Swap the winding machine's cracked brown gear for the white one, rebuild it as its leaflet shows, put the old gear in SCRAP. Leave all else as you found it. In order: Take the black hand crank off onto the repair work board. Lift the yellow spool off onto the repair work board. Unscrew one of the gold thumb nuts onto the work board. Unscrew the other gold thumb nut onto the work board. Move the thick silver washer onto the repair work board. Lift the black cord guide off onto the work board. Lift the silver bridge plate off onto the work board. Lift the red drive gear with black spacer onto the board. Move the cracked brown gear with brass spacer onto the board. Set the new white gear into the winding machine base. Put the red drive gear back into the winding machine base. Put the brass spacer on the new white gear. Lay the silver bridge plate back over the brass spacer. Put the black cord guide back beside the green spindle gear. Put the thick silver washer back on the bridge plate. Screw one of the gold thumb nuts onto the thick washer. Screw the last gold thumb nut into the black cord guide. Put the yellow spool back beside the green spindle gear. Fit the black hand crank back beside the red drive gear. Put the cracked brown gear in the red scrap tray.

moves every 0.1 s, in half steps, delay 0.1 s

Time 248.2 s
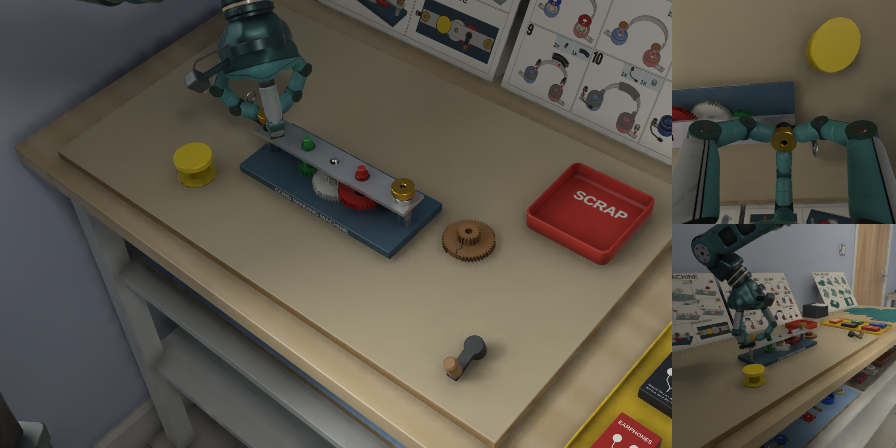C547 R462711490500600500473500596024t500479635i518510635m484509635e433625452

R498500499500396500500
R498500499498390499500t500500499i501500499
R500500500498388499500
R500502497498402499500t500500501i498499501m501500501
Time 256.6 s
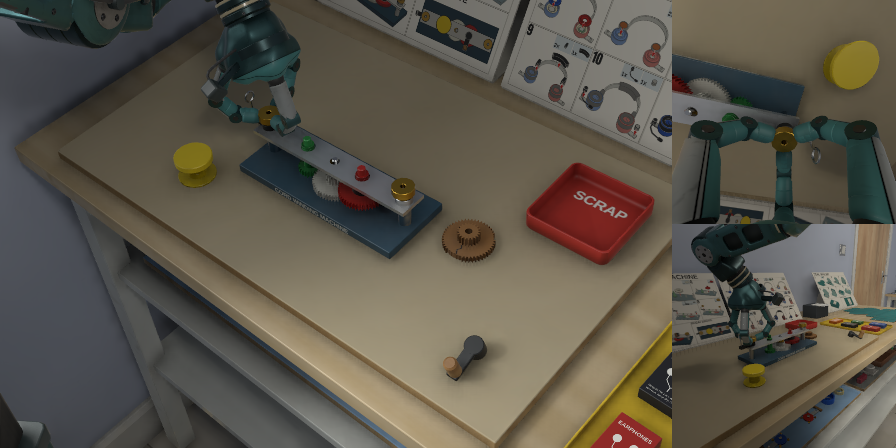C547 R462711490501600501456499590021t500481635i517510635m485509634e430629448

R497500500499504502500t500499500i501500500m499500500
R497500500499454502500t500499500i501501500m499501500
R496502502499416502500t500498500i501501500m498501500
R497502500500396500500t500499500
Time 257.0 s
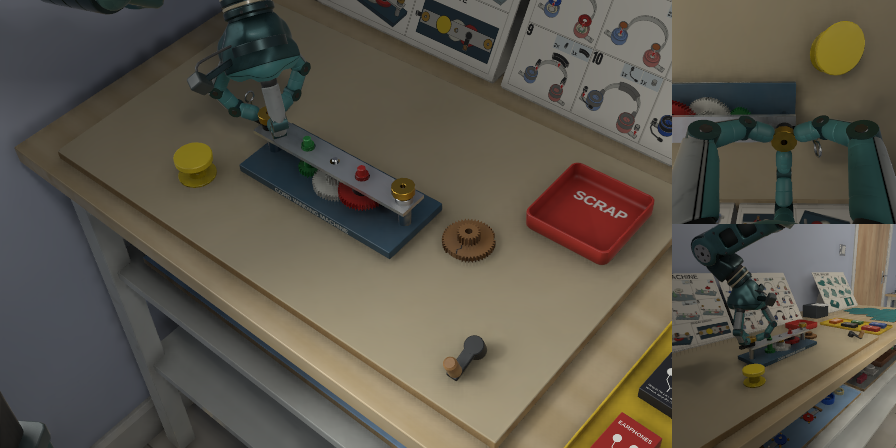C547 R462711490500600500464500593025t500479635i518511635m483510635e431627450

R500500500500390500500
R501500498500388497500
R500500500500396497500t500500501i499499501m500500502
R498500499498434499500t500503500i497498499m502499500
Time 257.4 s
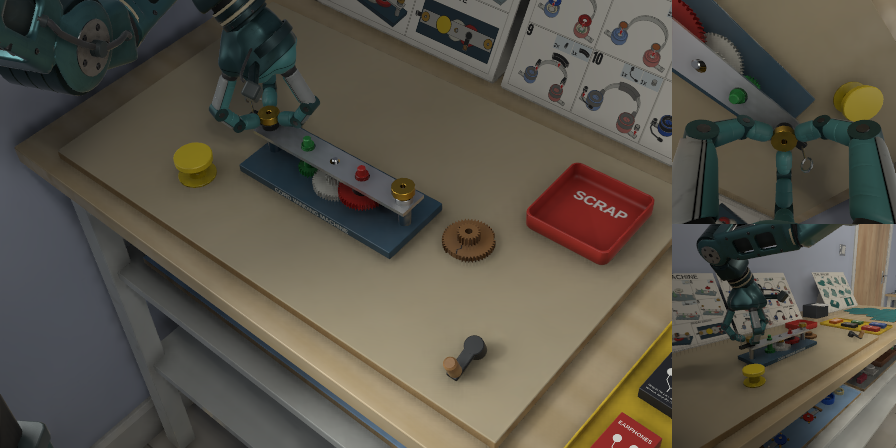C547 R462711490500600500409500541027t500477635i519511635m482510635e423640437

R500500500500482500500t500508497i490494495m509495495
R501502498502542501500t500512493i485491489m514492489
R502500501503588500500t500508495i489494492m509495493
R502500501500610500500t500507496i492495494m507496495
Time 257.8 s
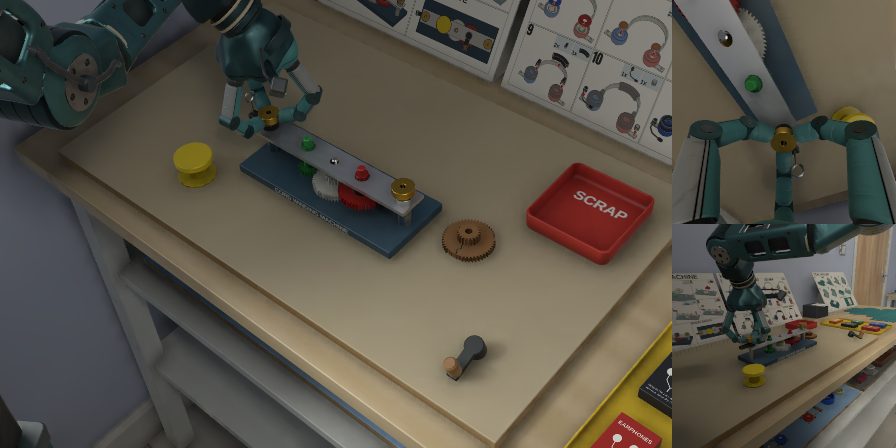C547 R462711489500600500403500525021t500480635i517510635m485509634e422642433

R502498501500610500500
R500498500500606500500t500508496i491495494m508495495
R500498500500600500500i490494494
R500498500499572502500t500507496i491495494
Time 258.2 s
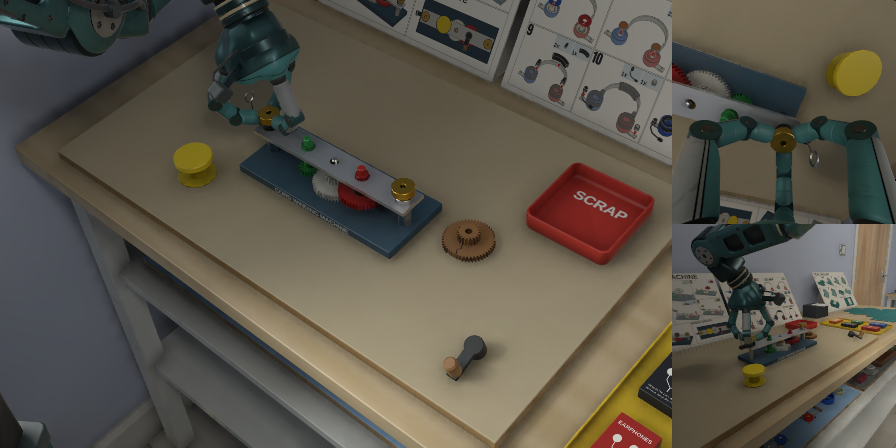C547 R462711490501600501448500586021t500480635i517510635m485509634e429631447

R498498499499532502500i492495495m507496496
Rt500505498i494497497m504497498
Rt500503498i496498498m503498499
Rt500503498i497498498m502498498
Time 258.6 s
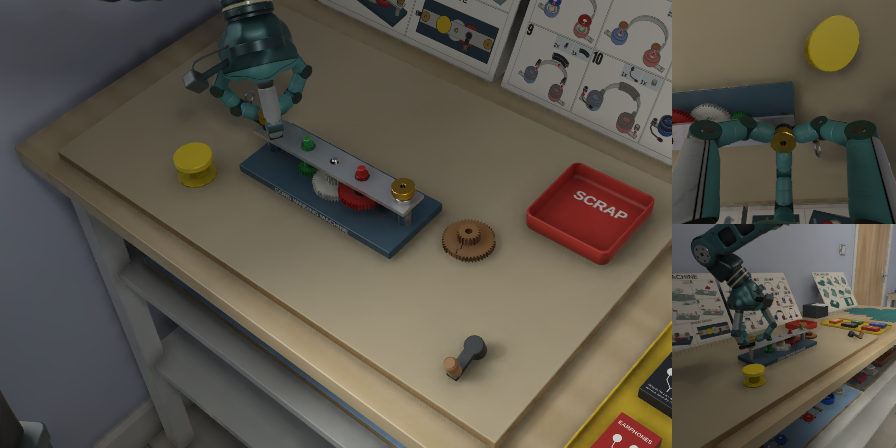C547 R462711490501600500478500598021t500480635i517510635m485509634e433624453

Rt500502499i498499499m502499499
R500500500500498500500t500500499i500500499m501500500
R500500500500470500500t500499500m500500499
R499502502500430500500t500499500i501501500m499501500
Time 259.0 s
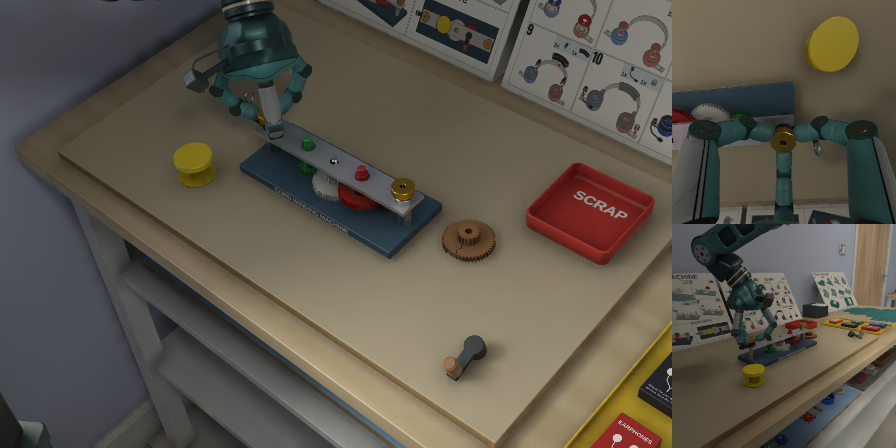C547 R462711490500600500477500597023t500479635i518510635m484509635e433623453

R497500500500404500500t500499500
R498500499500392500500m499501500
R500500500500388500500
R500502500498388499500t500500499
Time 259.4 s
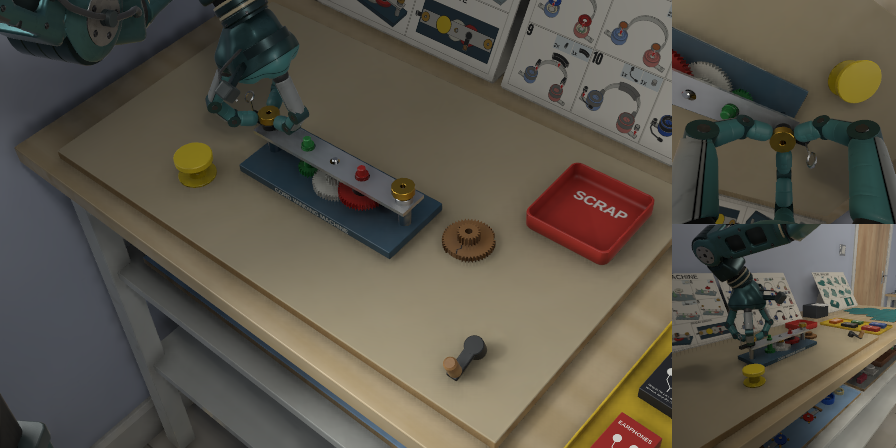C547 R462711490499600500425499567027t500477636i519511635m483510635e426636442

R501500498500414497500t500501501i500500501m499501501
R501500498501456498500t500506498i493496497m506497497
R500500500503512500500t500511495i487492491m513493492
R500502503503568500500t500511494i486492490m514492491
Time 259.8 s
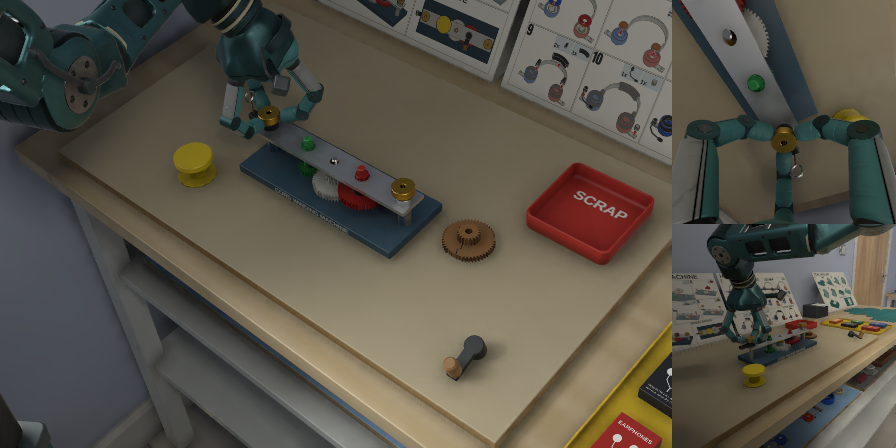C547 R462711489500600499401500513025t500479636i518510636m483510635e421643431

R500500503500602500500i488493492m512493492
R500498503500612500500t500509495
R499498502500608500500
R499498502500602500500t500508496i490494494m510494494
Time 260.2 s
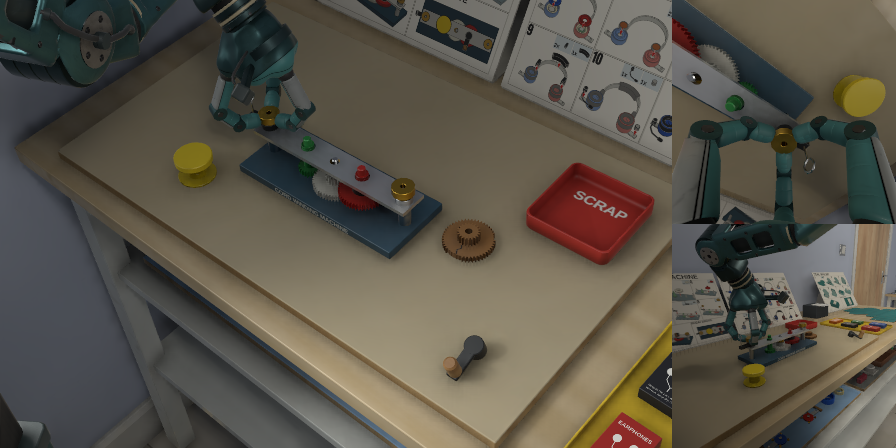C547 R462711489500600501426500567021t500480635i517510635m485509634e426636442

R499498502499588502500t500505497i493496496m507496496
R499498502499552502500t500501499i498499499m502499499
R499500502499510502500t500499500i501500500m500500499
R499500502500458500500t500499500m499500500
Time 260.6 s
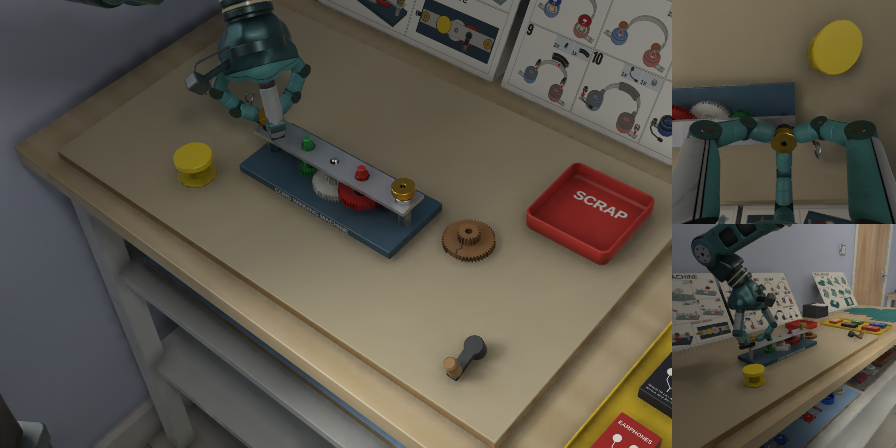C547 R462711489500600500476500597022t500480635i517510635m484509635e433624453

R499500502500420500500t500499500i501501500m499501500
R497500500500398500500
R498500499498390499500
R500500497498388499500t500500499
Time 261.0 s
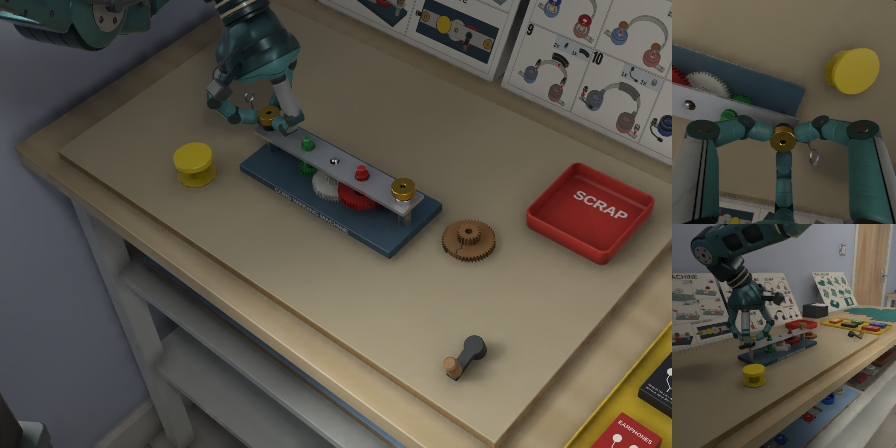C547 R462711490500600500434499575026t500477636i518511635m483510635e427634444

R500500500500394500500t500500501i501501501m500500502
R500500500500428500500t500505499i495497498m504498499
R501500498501478498500t500510495i488493493m511494493
R500502500501536498500t500512493i485491489m514492489
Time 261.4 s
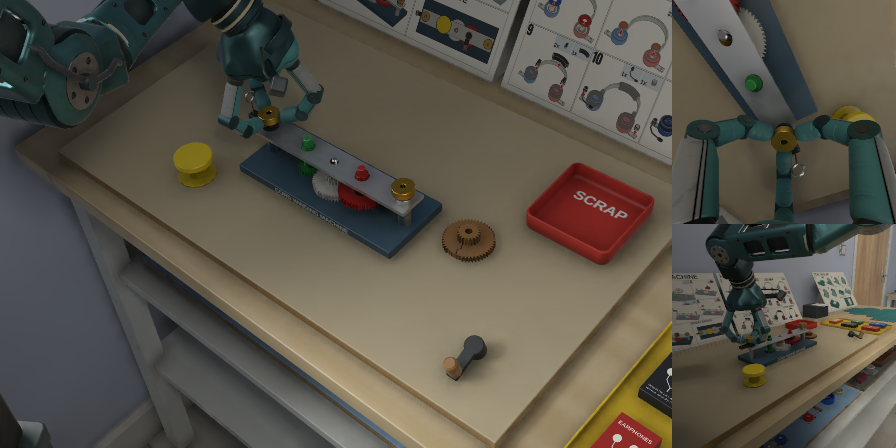C547 R462711490500600500401500515025t500478636i519511636m483510636e421643432

R500502500500584500500t500509494i488493491m512493491
R502500501500608500500t500508496i490494494m509495494
R500498500500612500500m509495494
R500498500500606500500t500507496
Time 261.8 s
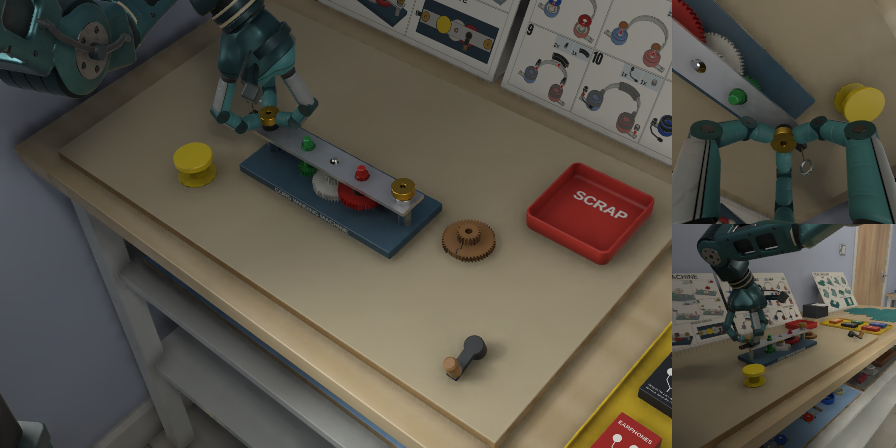C547 R462711490500600500419500558021t500481635i516510634m485509634e424637440

R500500500500598500500t500507496i492495495m508496495
R500500500499574502500t500503498i496498498m504498498
R498498499499536502500t500501500i499500500m501500500
R498500499499488502500t500499500i501500500m499500500
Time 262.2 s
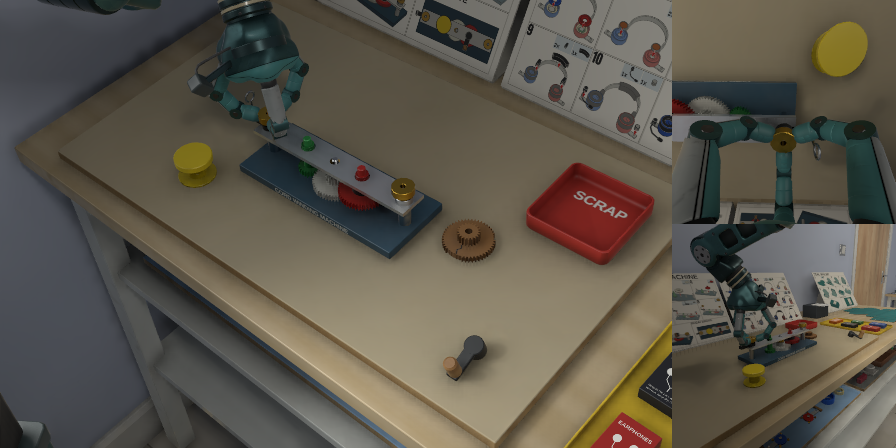C547 R462711490501600500473500596021t500480635i517510635m485509635e433624453

R497500500500442500500t500499500i501501500
R497500500500412500500t500498499m499501499
R498500499500396500500t500499500
R500500500500390500500
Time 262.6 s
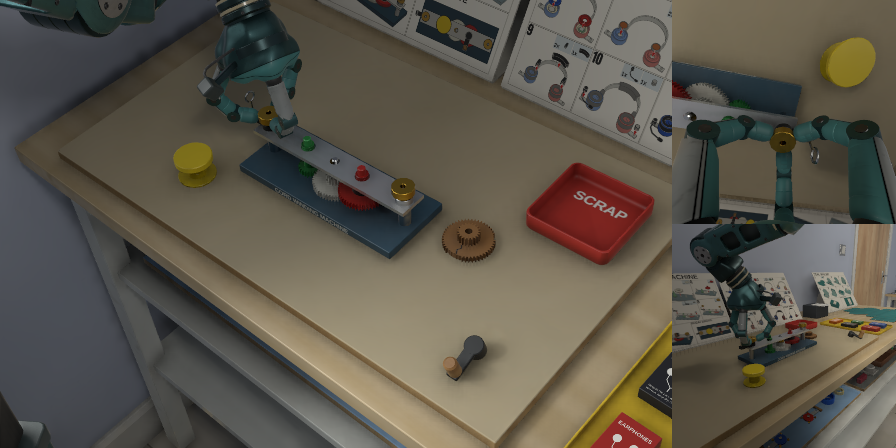C547 R462711490500600500445500583025t500477636i518511635m483510635e428631447

R500502500500388500500
R501500498498402499500t500503501i499499501m500500502
R501500498500442497500t500504499i496498498m503498499
R501500498501494498500t500509495i488493493m510494494
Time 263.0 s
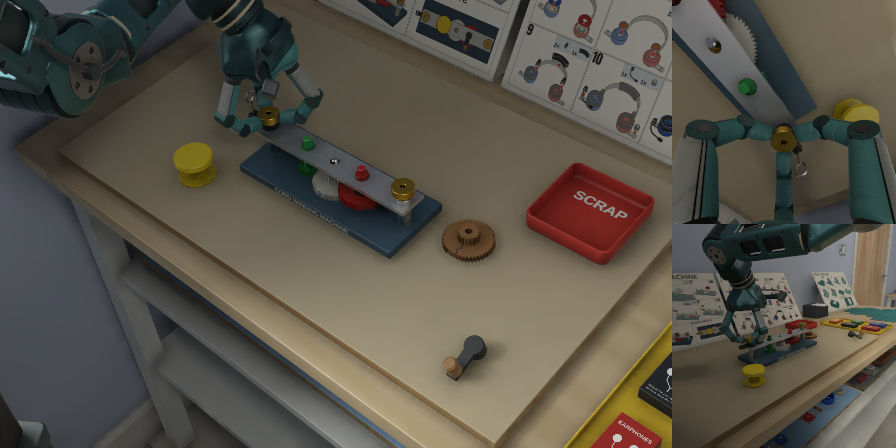C547 R462711490500600499402500521026t500478636i519511636m483510635e422642433

R499502502503552500500t500511493i485492490m513492491
R500500503502592501500t500507496i490494494m509495495
R500498503500610500500i491495494m508496495
R500498503500612500500
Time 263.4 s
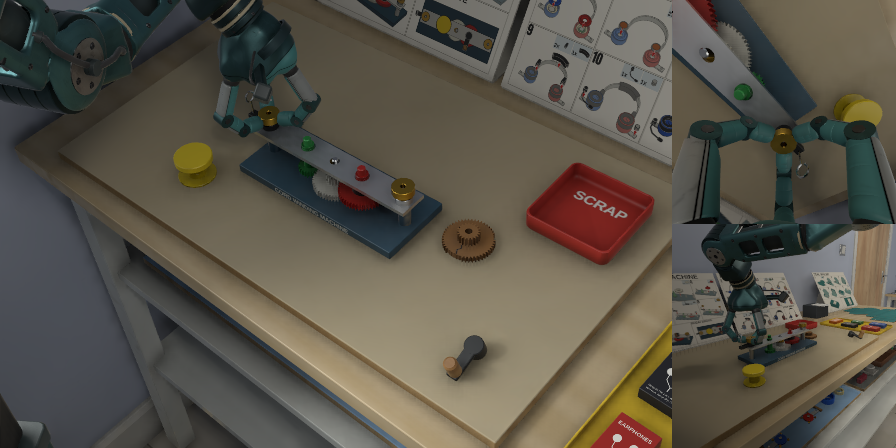C547 R462711489500600501411500546021t500480635i517510635m485509634e423640437

R502498501500604500500
R502498501499596502500t500506497i492496495m507496496
R500498500499564502500t500502499i496498498m503498498
Rt500499500i500500501m500500501
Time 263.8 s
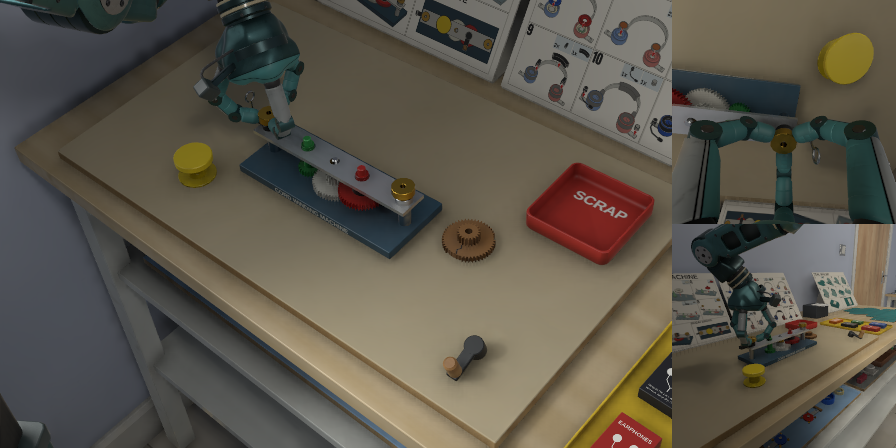C547 R462711489500600501466499594022t500480635i517510635m484509634e431627451

R499500502500474500500t500499500i501500500m499500500
R499500502500432500500t500498500i501501500m499501500
R499500502498406499500
R500500500498394499500
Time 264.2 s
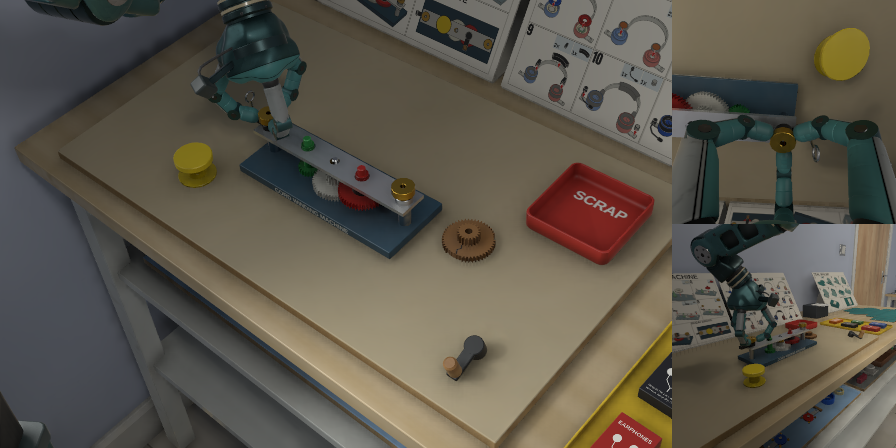C547 R462711490500600501455499590026t500477636i518510636m483510635e430629449

R500502497498390499500
R500502497500388500500i500500499
R500500497500412500500t500503499i498499499m501499500
R500500497498456499500t500508497i490494495m508495496
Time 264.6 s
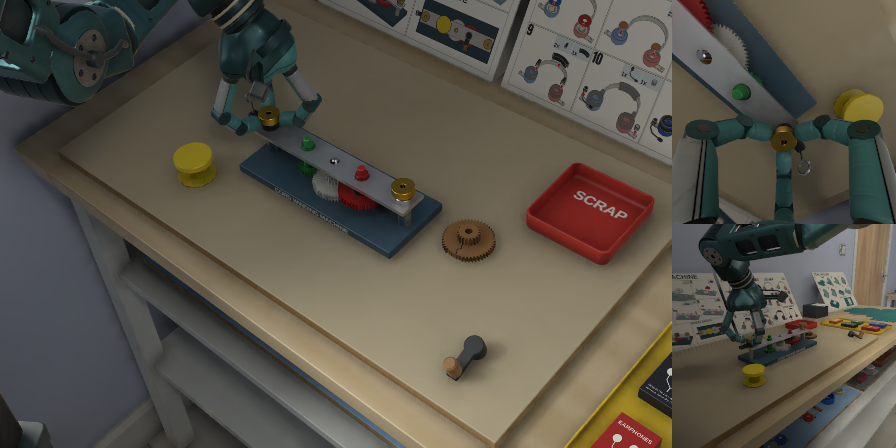C547 R462711490500600500405500532027t500477636i519511636m483510635e422641435

R500500500500514500500t500513493i485491490m515492490
R500502500500568500500t500512493i484491488m516491488
R500500500501600498500t500508496i489494493m511494493
R500500500500610500500t500505497i491495495m508495495
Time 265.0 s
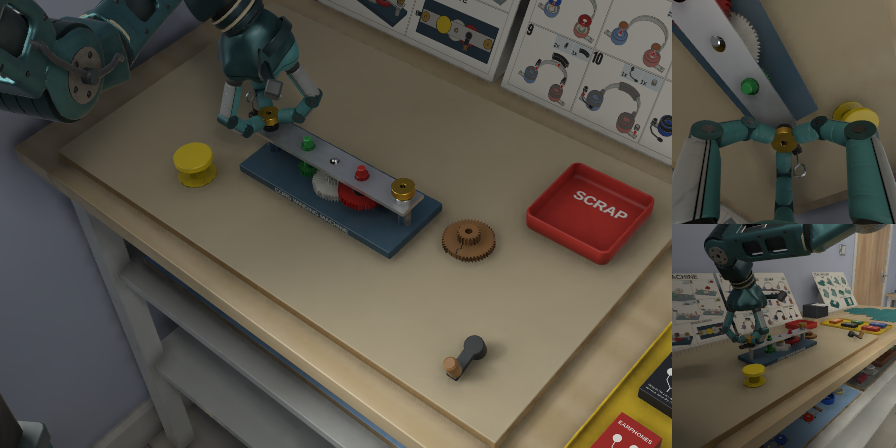C547 R462711490500600500406500534021t500481634i517510634m485509634e422641435

R500500500500608500500
R498500499500600500500
R497500500500586500500t500505497i492495495m508496495
R497500500499554502500t500505498i493496496m507496496
